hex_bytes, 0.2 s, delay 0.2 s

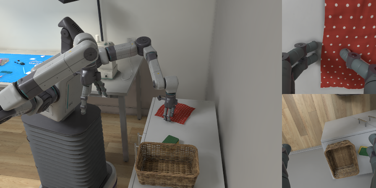R -208 538 875, 0 100 0, 37 0 93, 126, tips 0 -75 146, 12 74 147, -12 74 147. L 150 907 1265, 0 100 0, 50 0 86, 36, tips 0 27 146, 12 -26 147, -12 -26 147. Camera 926, -1 51 86, 100 3 0

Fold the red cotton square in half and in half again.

8067FF7FE8008008000008008008008008008008008008008027F97D2800800800B7D800800800800800800800800800
